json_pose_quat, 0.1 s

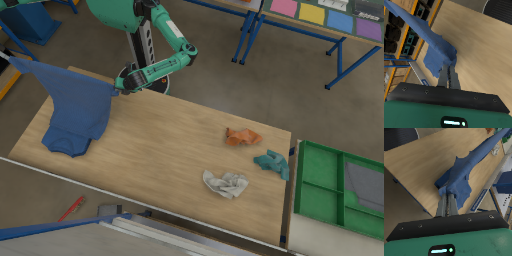R 665 -355 1194, -1 67 -74, 36 70 62, 4. L 651 280 1203, 1 -67 -74, -38 69 -62, 4. Base. Camera 1107 761 2123, -38 -4 -93, -30 95 8
{"right": {"position": [0.665, -0.355, 1.194], "rotation": [0.072, -0.170, -0.918, -0.350], "gripper": 0.004}, "left": {"position": [0.651, 0.280, 1.203], "rotation": [0.063, 0.181, -0.916, 0.352], "gripper": 0.004}, "base": [0.000, 0.000, 0.000]}

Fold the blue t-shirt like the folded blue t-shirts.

{"right": {"position": [0.667, -0.357, 1.199], "rotation": [0.071, -0.173, -0.917, -0.352], "gripper": 0.005}, "left": {"position": [0.653, 0.284, 1.207], "rotation": [0.063, 0.185, -0.915, 0.353], "gripper": 0.000}}
